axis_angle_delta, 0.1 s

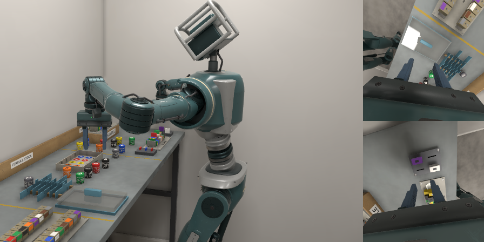R 472 -516 975, 0 2 -100, -99 -16 -1, 35. L 327 370 1080, -1 0 -100, 90 43 -1, 50. Base. Camera -358 1384 1457, 34 -91 -23, -93 -35 4

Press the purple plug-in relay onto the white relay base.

right position: 1.5 -4.6 -0.8; rotation: -0.83 -0.54 0.13 0.5
left position: 0.0 0.0 0.0
base: 0.0 0.0 0.0
